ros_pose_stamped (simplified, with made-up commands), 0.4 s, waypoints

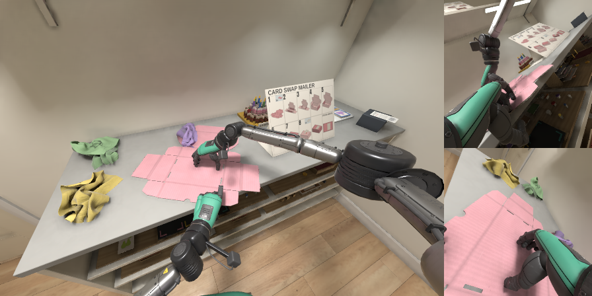R 576 4 17, 2 0 -100, 34 94 1, 78, tips 15 1 125, 21 94 126, 3 93 125, -12 94 122, -27 95 107. L 422 -30 -15, 55 -20 -81, -75 29 -59, 30, tips 16 -16 107, 16 -78 107, 6 -44 73, -10 -40 66, -21 -39 60. Base. Head -6 33. Camera 149 -9 489, 75 -9 -66, -10 -99 1
right_pose: {position: {x: 0.5764, y: 0.0039, z: 0.0172}, orientation: {x: 0.174, y: 0.985, z: 0.004, w: 0.010}}
right_gripper: {position: 0.0777}
right_thumb: {thumb_x: 0.0147, thumb_y: 0.0008, thumb_z: 0.1246}
right_index: {index_x: 0.0215, index_y: 0.0937, index_z: 0.1258}
right_middle: {middle_x: 0.0035, middle_y: 0.0934, middle_z: 0.1255}
right_ring: {ring_x: -0.0124, ring_y: 0.0939, ring_z: 0.1219}
right_little: {little_x: -0.0275, little_y: 0.0949, little_z: 0.1070}
left_pose: {position: {x: 0.4224, y: -0.0302, z: -0.0146}, orientation: {x: -0.539, y: 0.783, z: -0.252, w: 0.180}}
left_gripper: {position: 0.0298}
left_thumb: {thumb_x: 0.0160, thumb_y: -0.0161, thumb_z: 0.1069}
left_index: {index_x: 0.0162, index_y: -0.0780, index_z: 0.1073}
left_middle: {middle_x: 0.0059, middle_y: -0.0437, middle_z: 0.0732}
left_ring: {ring_x: -0.0098, ring_y: -0.0403, ring_z: 0.0662}
left_little: {little_x: -0.0213, little_y: -0.0392, little_z: 0.0599}
base: {forward: 0.0000, left: 0.0000, turn_left: 0.000}
head: {pan: -0.102, tilt: 0.579}

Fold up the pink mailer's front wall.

right_pose: {position: {x: 0.5765, y: 0.0035, z: 0.0136}, orientation: {x: 0.175, y: 0.985, z: 0.003, w: 0.009}}
right_gripper: {position: 0.0773}
right_thumb: {thumb_x: 0.0159, thumb_y: 0.0016, thumb_z: 0.1249}
right_index: {index_x: 0.0214, index_y: 0.0938, index_z: 0.1258}
right_middle: {middle_x: 0.0035, middle_y: 0.0933, middle_z: 0.1244}
right_ring: {ring_x: -0.0124, ring_y: 0.0941, ring_z: 0.1219}
right_little: {little_x: -0.0274, little_y: 0.0948, little_z: 0.1070}
left_pose: {position: {x: 0.4364, y: -0.0335, z: -0.0083}, orientation: {x: -0.538, y: 0.784, z: -0.252, w: 0.179}}
left_gripper: {position: 0.0299}
left_index: {index_x: 0.0162, index_y: -0.0781, index_z: 0.1074}
left_middle: {middle_x: 0.0059, middle_y: -0.0437, middle_z: 0.0753}
left_little: {little_x: -0.0211, little_y: -0.0393, little_z: 0.0600}
base: {forward: -0.0001, left: 0.0001, turn_left: 0.000}
head: {pan: -0.099, tilt: 0.579}
